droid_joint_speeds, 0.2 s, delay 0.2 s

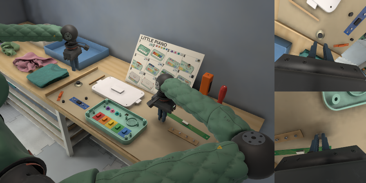R joints 104 41 -108 109 97 -78 62, 735 -136 31, 0 0 -100, -7 100 0, 11. L joints 124 72 -118 118 -80 89 -25, 644 432 129, 0 0 -100, -93 -38 0, 22. Torso joints 460. Camera 33 -596 802, 60 54 -59, 67 -74 1

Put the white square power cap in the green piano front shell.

[0.09, 0.01, 0.09, 0.00, 0.10, -0.12, -0.01, 1.00, 0.00, 0.00, 0.00, 0.00, 0.00, 0.00, 0.00, 0.80, 0.000]
